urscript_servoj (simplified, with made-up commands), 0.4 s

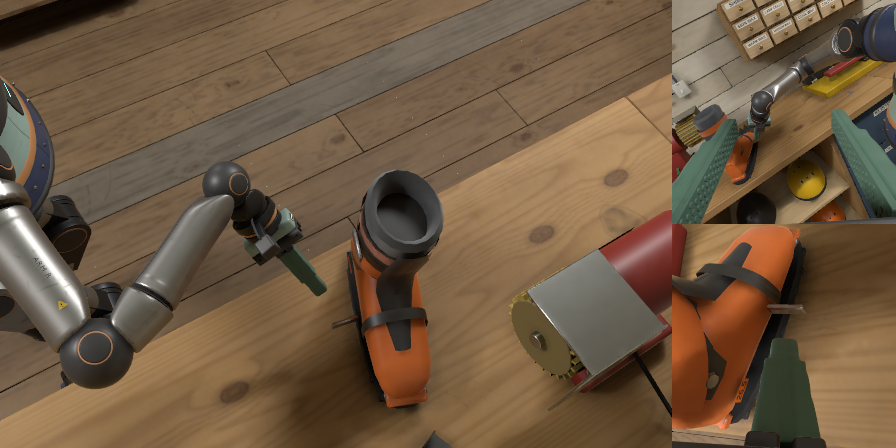R joints 20 75 -24 117 -148 95 132, 424 -521 110, 33 -61 -71, -88 7 -47, 0. L joints 57 28 -17 92 -48 90 -62, 389 81 391, -35 -93 -7, -87 35 -35, 80. Torso joints 382. Camera 140 -890 1130, 31 38 -87, 85 -53 7
right: servoj([0.3548, 1.3148, -0.4102, 2.0400, -2.5823, 1.6612, 2.3104])
right: rq_move(255)
left: servoj([1.0009, 0.4899, -0.3017, 1.6133, -0.8422, 1.5688, -1.0849])
left: rq_move(0)
set_torso([0.382])

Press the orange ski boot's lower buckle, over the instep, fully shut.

right: servoj([0.3215, 1.3011, -0.4254, 1.9416, -2.6089, 1.5612, 2.2967])
right: rq_move(254)
